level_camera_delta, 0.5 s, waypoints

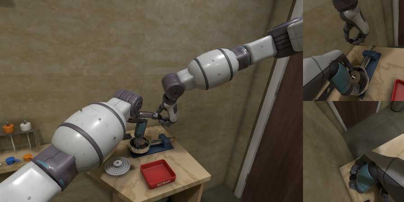R 71 360 772, -51 58 64, 64 75 -17, 19, tips 22 39 153, 33 77 154, 9 78 154. L -28 410 618, 0 100 1, -18 1 -98, 28, tips 21 -25 153, 22 -93 155, 9 -54 85. Base. Camera 476, 2 33 94, 100 -6 0

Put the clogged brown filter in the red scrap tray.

R500500500500500500484t502514496i499495499m500492497 L506436488500500499485t501489498i501512498m500499495 B499501500
